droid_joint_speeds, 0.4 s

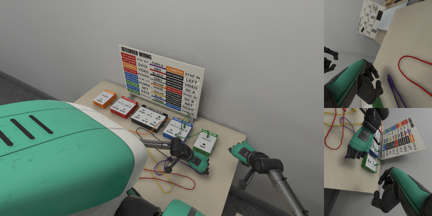R joints 64 79 -75 110 85 -34 -47, 506 -298 183, 43 -19 -88, 40 91 0, 10, tips 17 29 107, 18 65 108, 7 44 74, -10 40 66, -22 40 59. L joints 50 12 -76 83 48 -43 -42, 455 -152 52, 47 -6 -88, 16 99 2, 0, tips 18 -36 107, 19 -58 107, 6 -44 74, -10 -40 66, -21 -39 59. Torso joints 320. Base. Camera -27 -218 917, 61 36 -70, 50 -87 -1

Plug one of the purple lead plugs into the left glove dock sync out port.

[0.00, 0.00, 0.00, 0.00, 0.00, 0.00, 0.00, 0.90, 0.000, 0.000, 0.000, 0.000, 0.000, 0.000, 0.000, 0.000, 0.000, 0.000, 0.000, 0.000, 0.000, 0.000, 0.000, -0.10, -0.05, -0.05, -0.21, -0.22, 0.32, -0.09, 1.00, 0.000, 0.000, 0.000, 0.000, 0.000, 0.000, 0.000, 0.000, 0.000, 0.000, 0.000, 0.000, 0.000, 0.000, 0.000, 0.000, 0.000, 0.000, 0.000]
